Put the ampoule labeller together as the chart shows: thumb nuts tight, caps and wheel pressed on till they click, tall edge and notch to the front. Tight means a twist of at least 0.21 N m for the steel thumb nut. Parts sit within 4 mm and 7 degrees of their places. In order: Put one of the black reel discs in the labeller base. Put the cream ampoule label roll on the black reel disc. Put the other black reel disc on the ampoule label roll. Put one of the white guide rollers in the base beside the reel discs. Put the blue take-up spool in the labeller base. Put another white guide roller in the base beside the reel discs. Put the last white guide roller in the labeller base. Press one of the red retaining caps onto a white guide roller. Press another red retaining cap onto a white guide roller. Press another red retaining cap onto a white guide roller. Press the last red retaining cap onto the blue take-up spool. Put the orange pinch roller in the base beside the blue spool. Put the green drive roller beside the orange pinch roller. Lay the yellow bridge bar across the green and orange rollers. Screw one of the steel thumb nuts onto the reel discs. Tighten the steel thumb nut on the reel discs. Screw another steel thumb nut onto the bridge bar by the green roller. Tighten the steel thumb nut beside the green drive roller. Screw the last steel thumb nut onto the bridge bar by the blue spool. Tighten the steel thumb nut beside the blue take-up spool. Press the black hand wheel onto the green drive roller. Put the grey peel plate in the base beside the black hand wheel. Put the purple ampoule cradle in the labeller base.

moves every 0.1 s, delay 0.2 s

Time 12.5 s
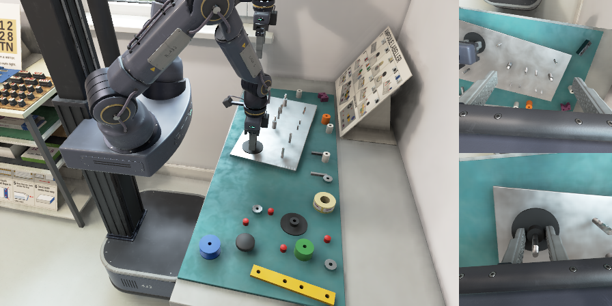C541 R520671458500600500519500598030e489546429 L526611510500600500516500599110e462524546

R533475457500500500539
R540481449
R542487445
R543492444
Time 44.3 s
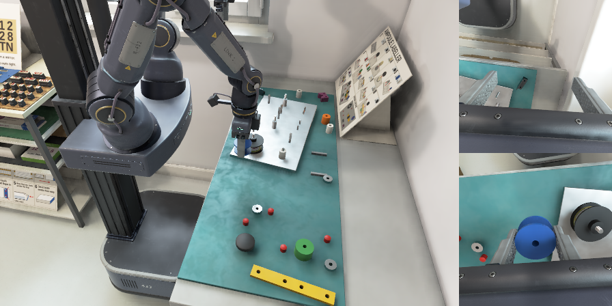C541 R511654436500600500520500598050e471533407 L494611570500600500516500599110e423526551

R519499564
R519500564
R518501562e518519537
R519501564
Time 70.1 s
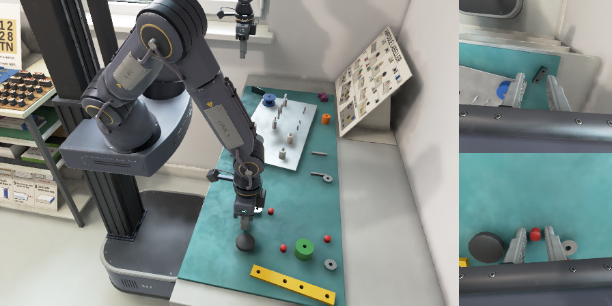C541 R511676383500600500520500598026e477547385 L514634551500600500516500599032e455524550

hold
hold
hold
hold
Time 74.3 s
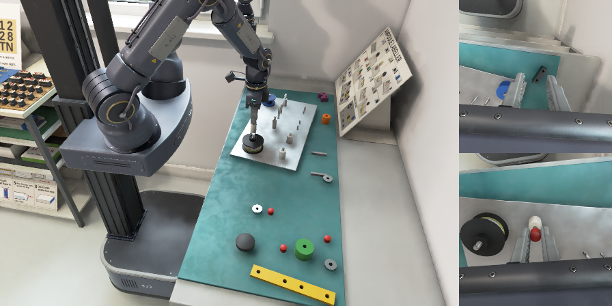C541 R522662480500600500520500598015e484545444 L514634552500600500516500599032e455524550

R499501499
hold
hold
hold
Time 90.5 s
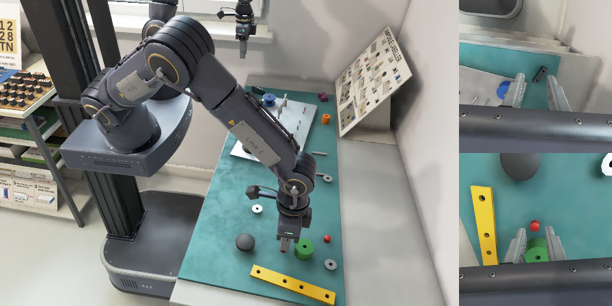C541 R534669363500600500520500598027e480555379 L514634551500600500516500599032e455524550

R499513500
R499507500
R499502500
hold
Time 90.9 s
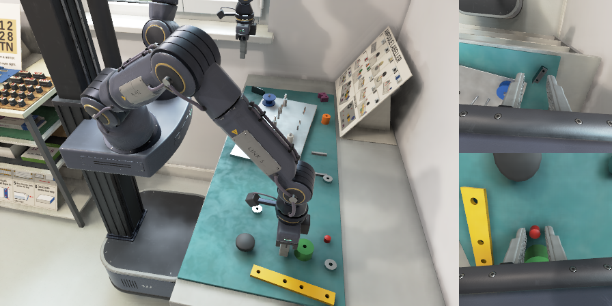C541 R534675363500600500520500598027e482559378 L514634551500600500516500599032e455524550

R499499501500500500473
hold
R499499500
hold
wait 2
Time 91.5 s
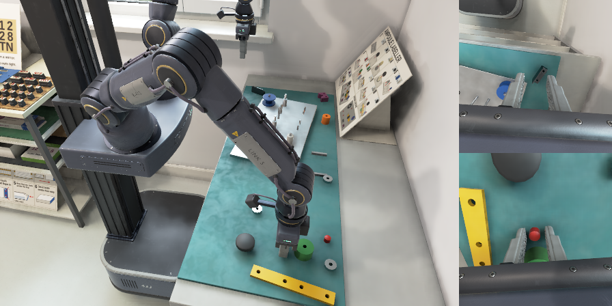C541 R534676363500600500520500598027e483560378 L514634551500600500516500599032e454524550

hold
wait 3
R500489504
R501478512
R505473530
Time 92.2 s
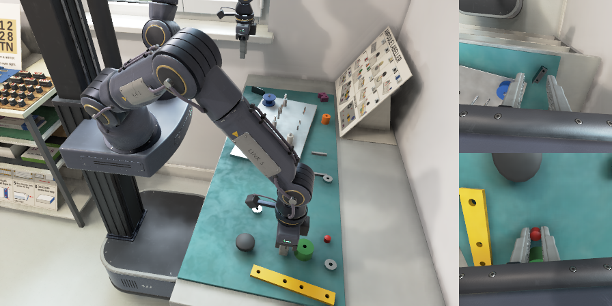C541 R534676363500600500520500598015e483560378 L514634551500600500516500599032e455524550

R508474548
R510478561
R510483564
R510487566e508491529
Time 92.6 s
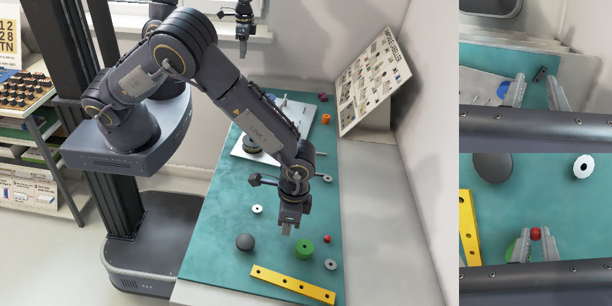C541 R536666374500600500520500598015e481552384 L514634551500600500516500599032e454524550

R510489565
R511491566
R511492567
R510493565
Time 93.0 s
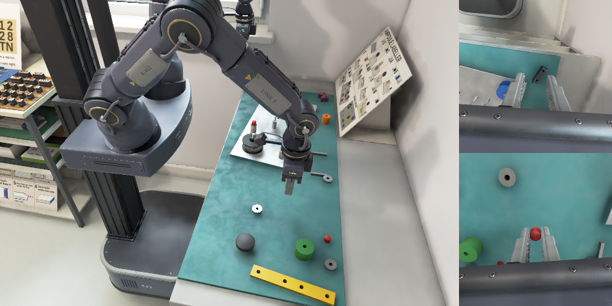C541 R541660402500600500520500598015e484547397 L514634551500600500516500599032e455524550

R510495567
R511496566
R511498566
R510500561
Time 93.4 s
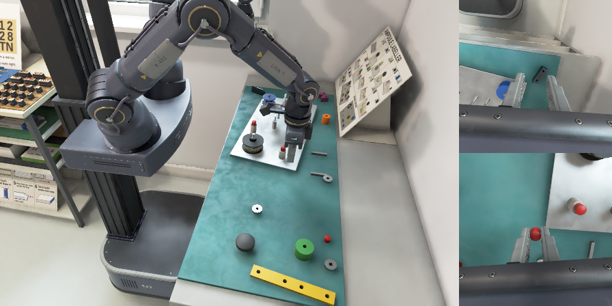C541 R546658430500600500520500598015e489547413 L514634551500600500516500599032e455524550

R509502557
R506504545
R504507529
R502506513
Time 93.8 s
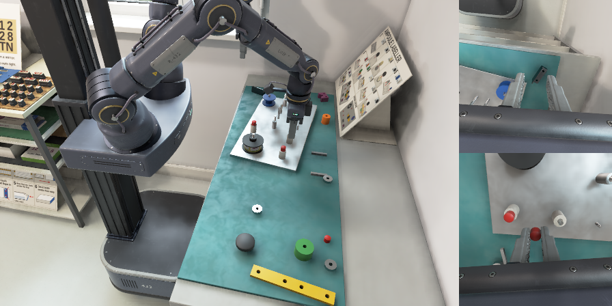C541 R550658457500600500520500598015e494552429 L514634552500600500516500599032e454524550

R500504504
hold
hold
hold
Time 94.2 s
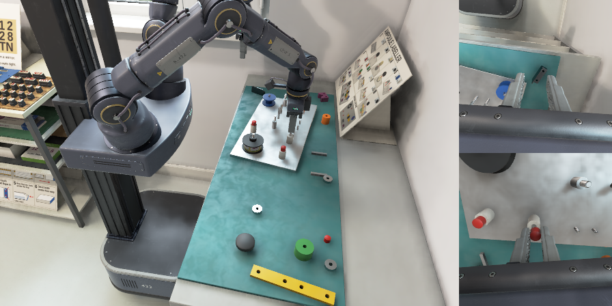C541 R552660465500600500520500598015e496555435 L514634552500600500516500599032e454524550

hold
hold
R499499498
hold
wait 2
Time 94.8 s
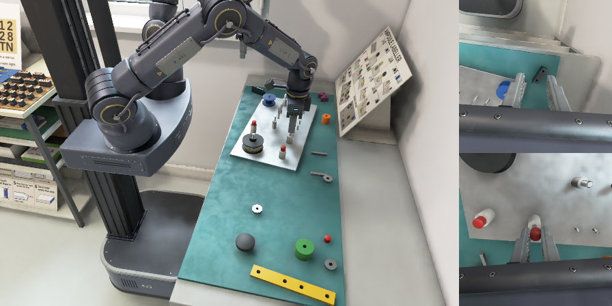C541 R552660465500600500520500598015e496555434 L514634552500600500516500599032e454524550

R499501499
R499503499
R499504499
R499504499
R499503499
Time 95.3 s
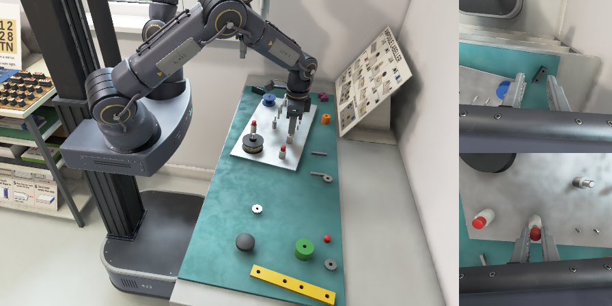C541 R552661465500600500520500598015e496556434 L514634552500600500516500599032e454524550

R499503499
hold
R499501499
hold
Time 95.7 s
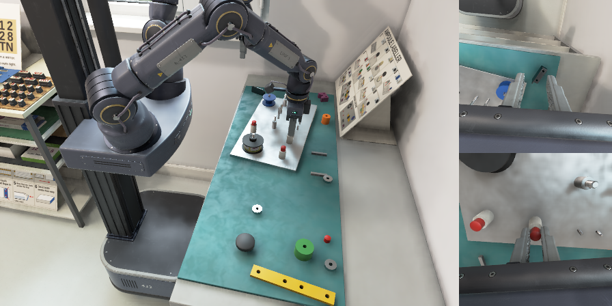C541 R552663464500600500520500598015e497557434 L514634552500600500516500599032e454524550

hold
hold
R499501500
R499503500
R499504499
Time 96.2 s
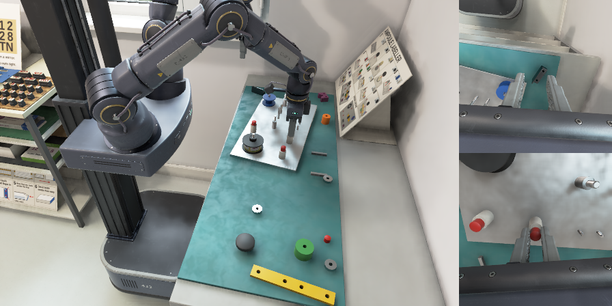C541 R552663464500600500520500598015e497557435 L514634552500600500516500599032e454524550

R499504499
R499505499
R499506499
hold
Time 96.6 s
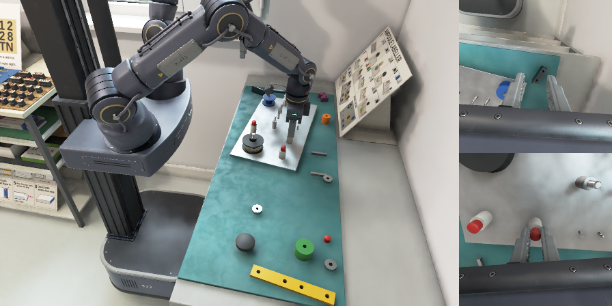C541 R552664464500600500520500598015e497558435 L514634552500600500516500599032e454524550

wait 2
R499502499
R499499499
hold
R499498499
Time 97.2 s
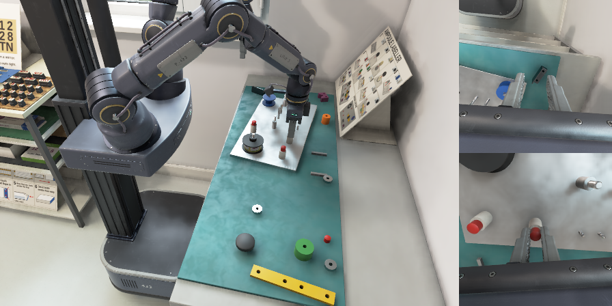C541 R552665464500600500520500598015e497558435 L514634552499600500516500599032e455524550

hold
hold
R499499500
R499499500500500500514
R499499500500500500507
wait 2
R499498499 L497499501
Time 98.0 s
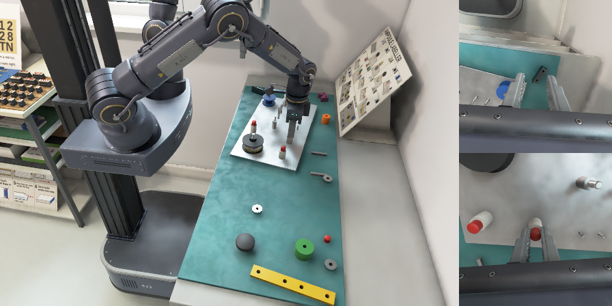C541 R552665464500600500520500598015e497558435 L514634552500600500516500599032e454524550

R499491498500500500503 L488498510
R499483494500500500505 L476496520
R501482478 L463496532
R503487459 L458497537
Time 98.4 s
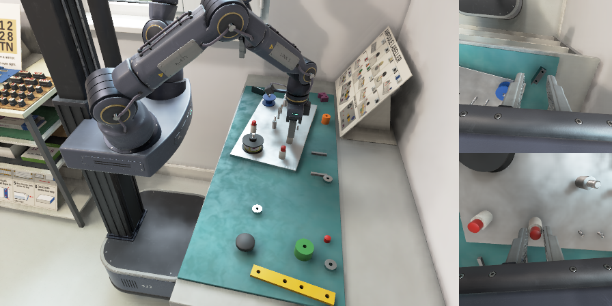C541 R552663464500600500520500598022e497557435 L512634553499600500516500599032e453524551

R506492443 L464500530
R507496436 L476503520
R507500434 L488503509
R506503433
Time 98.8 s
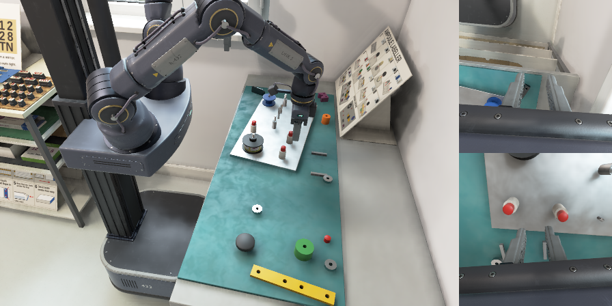C541 R553657449500600500520500598027e495553425 L497633567500600500516500599032e438524553

R506504435 L499499500
R507505433
R507506434
R507507434
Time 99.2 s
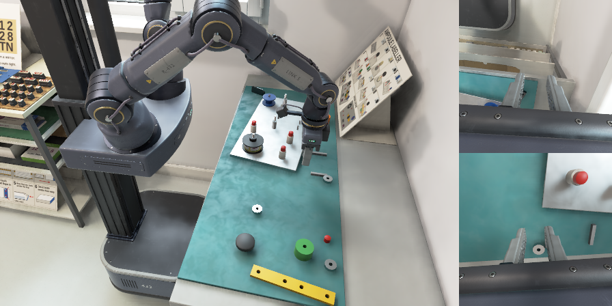C541 R557658422500600500520500598027e494554410 L494634570500600500516500599032e437524552

R506508436
R506510436
R506512439
R505512447
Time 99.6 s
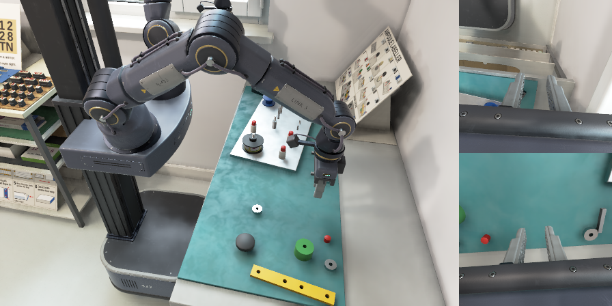C541 R560661394500600500520500598027e494560397 L494634570500600500516500599032e437524552

R503511463
R502510478
R501506490
hold
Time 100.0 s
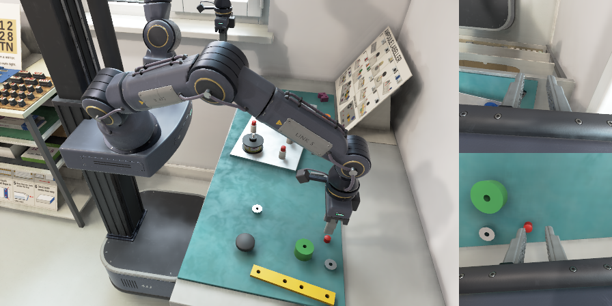C541 R562667372499600500520500598027e495570387 L494634569500600500516500599032e437524552

hold
R499498501500500499500
hold
hold
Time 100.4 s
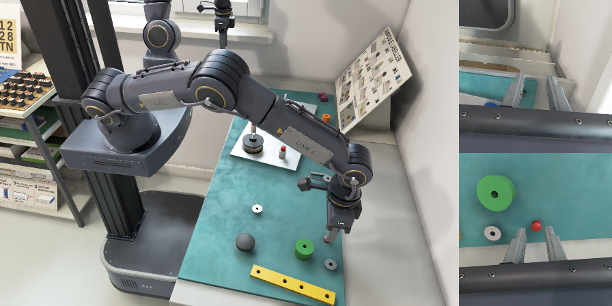C541 R562669369499600500520500598027e496572386 L494634569500600500516500599032e437524552

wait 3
R500500501
hold
R499499501
hold
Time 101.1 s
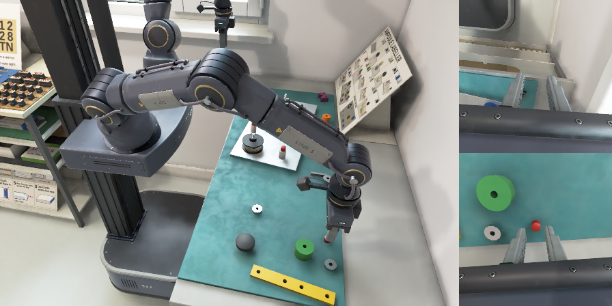C541 R563669369500600500520500598027e496572386 L494634569500600500516500599032e437524552

hold
R499508500
R499516500
R499518500
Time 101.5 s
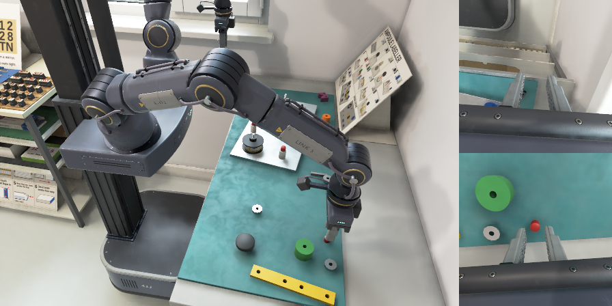C541 R563668369500600500520500598027e496572386 L494634569500600500516500599032e437524552

R500514500
R499507500
hold
R499499500
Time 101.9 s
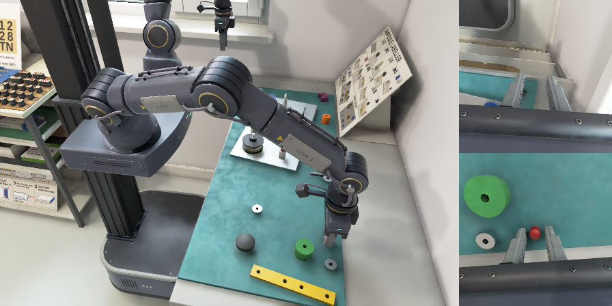C541 R563675369500600500520500598027e497576386 L494634569500600500516500599032e437524552

R499500500500500500473
hold
hold
hold
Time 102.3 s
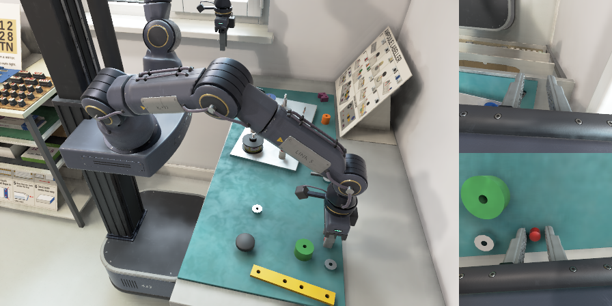C541 R563676369500600500520500598027e497576386 L494634569500600500516500599032e437524552

hold
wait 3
R499490504
R498480511
R495475530e494474510
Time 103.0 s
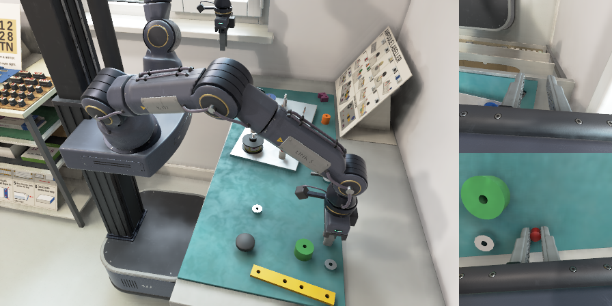C541 R562676369500600500520500598015e497576386 L494634569500600500516500599032e437524552

R492477548e494470517
R491480561
R489484563
R489487566
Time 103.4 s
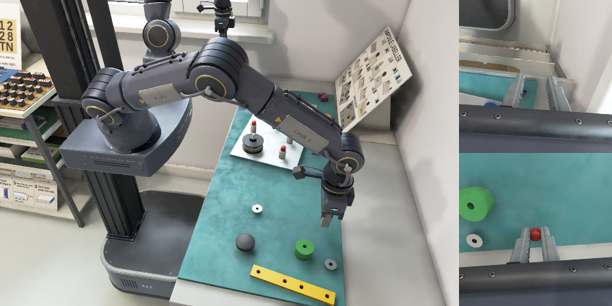C541 R561667381501600500520500598015e495566390 L494634569500600500516500599032e437524552

R490489565
R489490566
R489490566
R489492565
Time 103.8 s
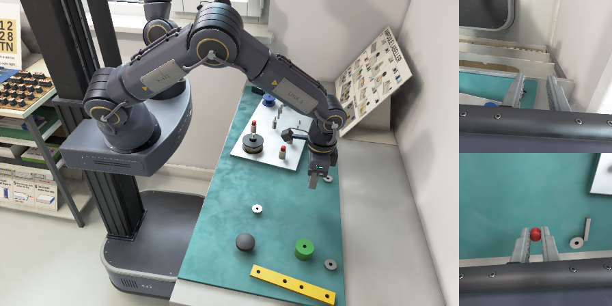C541 R557662409500600500520500598015e494556403 L494634570499600500516500599032e438524552

R489493566
R489494565
R489494566
R489495565
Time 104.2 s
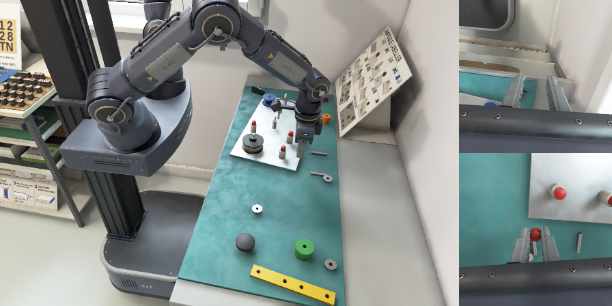C541 R553658436500600500520500598015e494552417 L494634570500600500516500599032e438524552

R489495567
R489496564
R489497566
R490498564
